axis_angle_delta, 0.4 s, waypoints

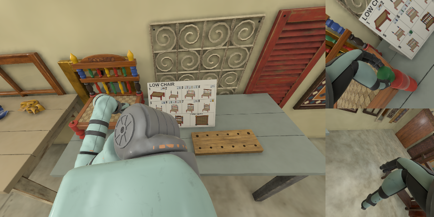R 534 -212 398, -1 0 -100, 100 0 -1, 81, tips 13 -10 103, 18 89 104, 3 90 105. L -105 606 193, 0 0 -100, -37 -93 0, 33, tips 11 -16 104, 20 -61 105, 6 -62 105. Base. Head 81 43. Camera 40 83 710, 6 72 -69, 99 -15 -7

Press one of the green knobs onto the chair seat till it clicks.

right position: 0.1 0.0 0.0; rotation: -0.10 -0.91 0.41 0.4
left position: 0.2 0.1 -1.1; rotation: -0.99 -0.12 0.03 0.4; gripper: 1.8; thumb: 0.3 -1.7 -0.3; index: -0.1 0.8 -0.2; middle: 0.0 0.8 -0.2
base: 0.0 0.0 0.0
head: -0.7 0.1
